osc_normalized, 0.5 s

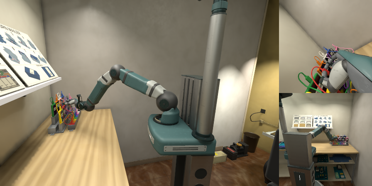R 773 -353 198, 99 14 -7, 14 -99 2, 1, tips 17 36 106, 19 58 108, 7 45 63. Base. Camera 251 696 501, -6 -98 -20, -100 6 3

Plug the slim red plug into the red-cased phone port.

[0.019, 0.004, -0.052, 0.000, 0.000, 0.000, 1.00, 0.000, 0.000, 0.000, 0.000, 0.000, 0.000, 0.000, 0.000, 0.000, 0.000, 0.000, 0.000]
